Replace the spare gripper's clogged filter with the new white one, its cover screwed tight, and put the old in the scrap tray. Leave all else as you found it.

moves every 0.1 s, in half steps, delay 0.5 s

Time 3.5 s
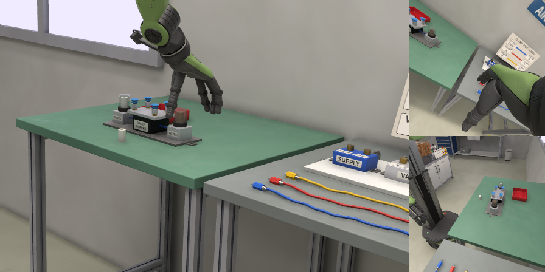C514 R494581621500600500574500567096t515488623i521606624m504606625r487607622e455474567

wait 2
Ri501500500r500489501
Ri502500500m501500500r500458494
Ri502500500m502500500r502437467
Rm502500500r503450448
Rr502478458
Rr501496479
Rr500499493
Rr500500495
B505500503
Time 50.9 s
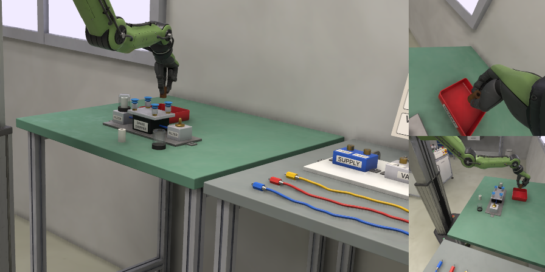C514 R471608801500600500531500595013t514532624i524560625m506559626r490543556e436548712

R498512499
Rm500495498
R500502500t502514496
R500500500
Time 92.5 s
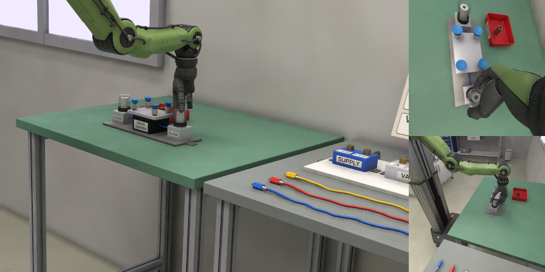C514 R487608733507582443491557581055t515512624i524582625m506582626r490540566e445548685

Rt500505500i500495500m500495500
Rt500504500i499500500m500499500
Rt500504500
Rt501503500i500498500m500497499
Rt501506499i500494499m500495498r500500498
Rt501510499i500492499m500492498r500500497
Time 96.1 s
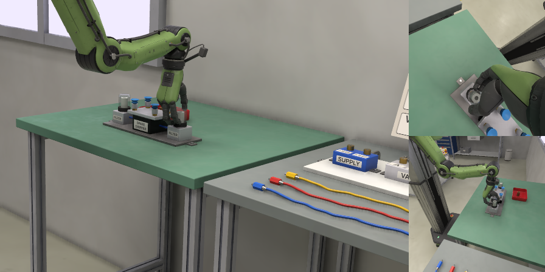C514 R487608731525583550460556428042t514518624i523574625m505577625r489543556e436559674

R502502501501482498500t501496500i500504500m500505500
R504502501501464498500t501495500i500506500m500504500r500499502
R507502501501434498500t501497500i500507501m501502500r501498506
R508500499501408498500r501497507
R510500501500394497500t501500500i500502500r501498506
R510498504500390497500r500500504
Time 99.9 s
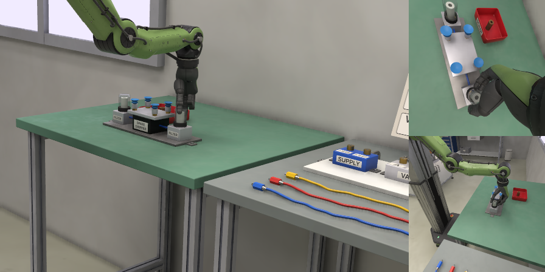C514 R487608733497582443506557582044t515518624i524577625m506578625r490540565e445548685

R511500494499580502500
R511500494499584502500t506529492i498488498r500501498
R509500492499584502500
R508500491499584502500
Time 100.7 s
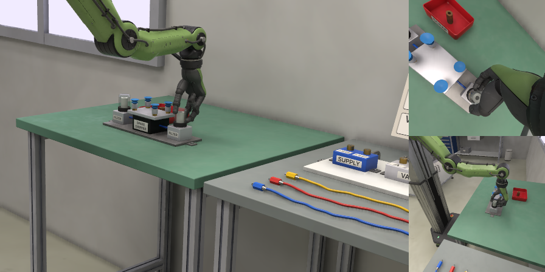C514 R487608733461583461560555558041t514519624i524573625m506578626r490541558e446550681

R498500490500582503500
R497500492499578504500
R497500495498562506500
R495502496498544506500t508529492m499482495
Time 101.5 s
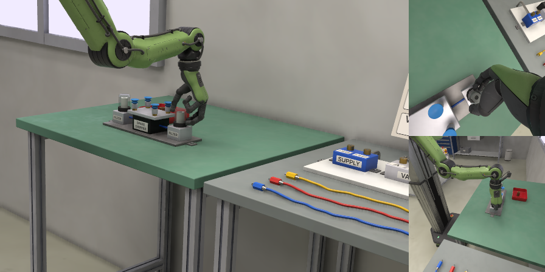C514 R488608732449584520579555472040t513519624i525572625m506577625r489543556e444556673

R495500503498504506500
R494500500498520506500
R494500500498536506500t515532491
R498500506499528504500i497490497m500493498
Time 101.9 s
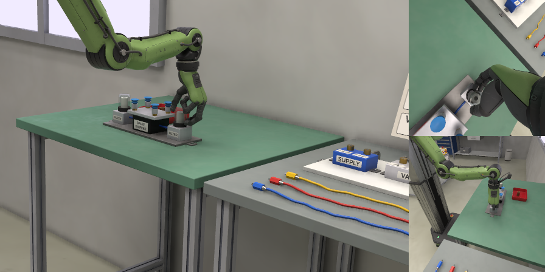C514 R488608732454583530572555457040t510518624i525571625m507576625r489543556e443557672

hold
R501502511500504503500
hold
hold
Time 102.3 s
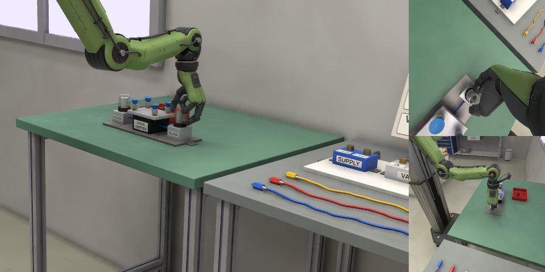C514 R488608730457583535565555448037t513517624i524571625m506569623r489543556e442557671

R499498510t511525494i498493498m499496499
Rt504509499i499497500m500499500
R501496508t500499500i500501500m500501500
Rt500498500i500502500m501503500
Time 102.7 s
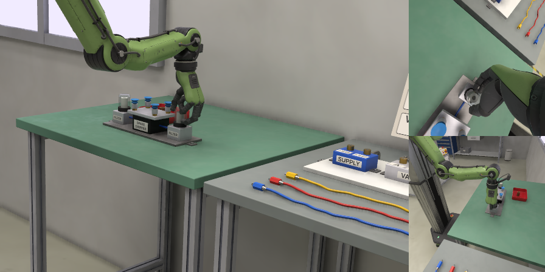C514 R488608730459583537563555445038t512517625i524571625m507569623r489543556e442557671

Rt501497500i500504500m500505500
R498496509t501497499i500505500m500505500
Rt503490500i500512501m500513502r500498504
R496496505t503491500i500512501m500513502r500499505
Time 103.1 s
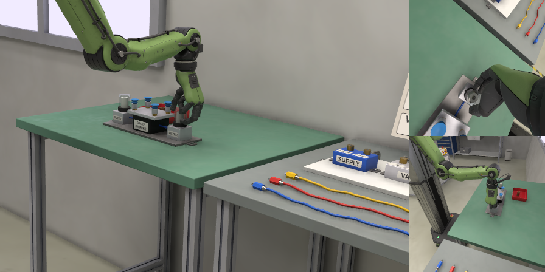C514 R488608730459583537562556445039t511516625i523571625m506568623r489543556e442558671

R499488502t503495500m500511502r501499505
R501474498r501499505
R504452493497500500500t501501500r500499505
R505436488498498499500t500501500m500501500r500499504
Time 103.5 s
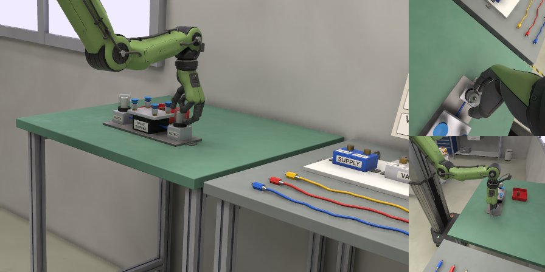C514 R488607731458583538562556445052t512510624i523578625m507576623r489542557e442557672

R497442485506492490500
R487458481518484479500
R480474480529480467500
R477482480535478459500
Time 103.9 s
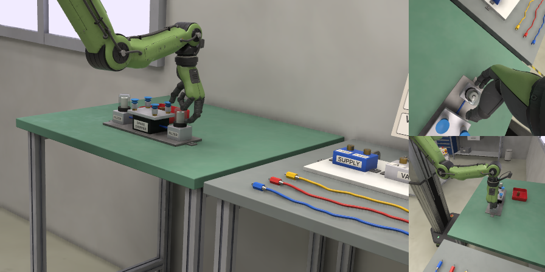C514 R488602731458583537562556444066t515505624i523587626m507586625r490541564e443557672

R476488479538478456500
R473490479538480456500
R472490478537480455500
R470490477535480456500
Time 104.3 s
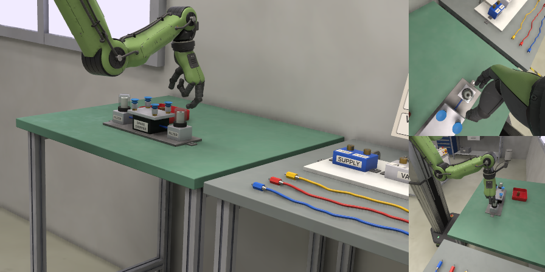C514 R487593728465584541572553454066t515506624i523587626m507587625r490540566e441560667

R468490475532480457500
R468488475528480458500
R475490481520484467500
R484494488513490479500
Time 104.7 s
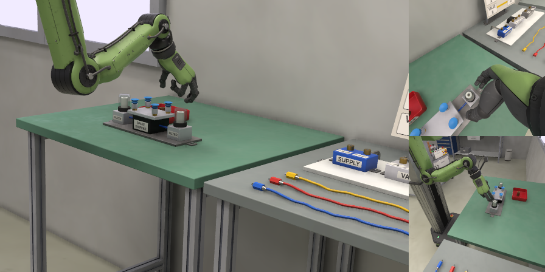C514 R482589723485577562593532483066t515506624i523587626m507587625r490540566e422569642

R493498496506494490500
hold
R500500500
hold
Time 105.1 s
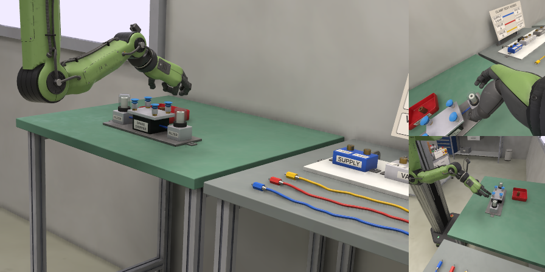C514 R476586718496566575600505500066t515506624i523587626m507587625r490540566e410569624

R500500500500500500500
hold
hold
hold
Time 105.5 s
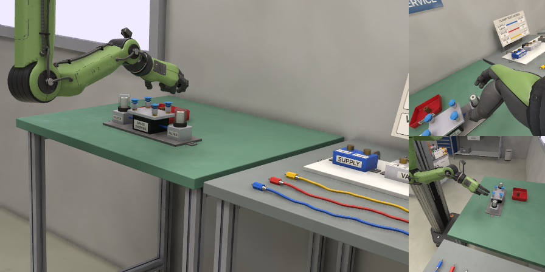C514 R476586718498564577600500503066t515506624i523587626m507587625r490540566e408568622

hold
hold
hold
hold
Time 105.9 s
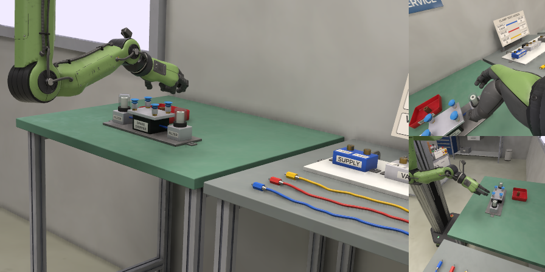C514 R476586718498564577600500503066t515506624i523587626m507587625r490540566e408568622

hold
hold
hold
hold
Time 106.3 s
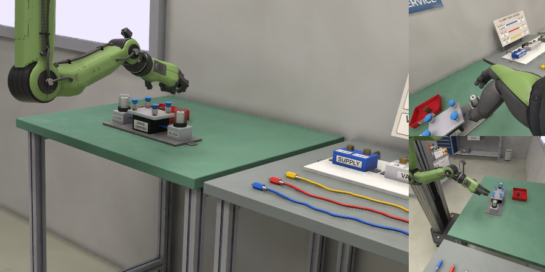C514 R476586718498564577600500503066t515506624i523587626m507587625r490540566e408569622

done
